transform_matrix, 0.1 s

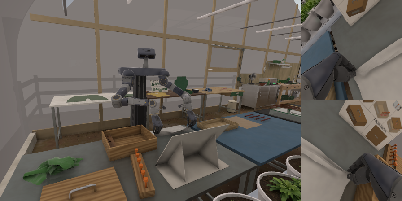R 531 -121 61, -18 0 -98, 98 -1 -18, 0, tips 15 36 125, 22 50 126, 4 50 125, -13 47 121, -28 49 109. L 536 216 61, -18 1 -98, -98 1 18, 0, tips 16 -41 125, 22 -52 126, 5 -50 125, -12 -47 122, -27 -49 109. Base. Camera 1497 -720 589, -86 47 -23, 47 88 3
right matrix: 0.008 0.984 -0.179 0.531 1.000 -0.009 -0.002 -0.121 -0.004 -0.179 -0.984 0.061; gripper: 0.000; thumb: 0.015 0.036 0.125; index: 0.022 0.050 0.126; middle: 0.004 0.050 0.125; ring: -0.013 0.047 0.121; little: -0.028 0.049 0.109
left matrix: -0.011 -0.983 -0.183 0.536 -1.000 0.010 0.007 0.216 -0.005 0.183 -0.983 0.061; gripper: 0.000; thumb: 0.016 -0.041 0.125; index: 0.022 -0.052 0.126; middle: 0.005 -0.050 0.125; ring: -0.012 -0.047 0.122; little: -0.027 -0.049 0.109
base: 0.000 0.000 0.000

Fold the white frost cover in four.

right matrix: 0.010 0.985 -0.173 0.565 1.000 -0.010 0.000 -0.121 -0.002 -0.173 -0.985 0.041; thumb: 0.019 0.071 0.108; index: 0.019 0.032 0.117; middle: 0.005 0.041 0.121; ring: -0.012 0.046 0.121
left matrix: -0.010 -0.984 -0.176 0.570 -1.000 0.009 0.006 0.215 -0.004 0.176 -0.984 0.042; thumb: 0.019 -0.075 0.108; index: 0.018 -0.030 0.116; middle: 0.005 -0.041 0.121; ring: -0.012 -0.048 0.122
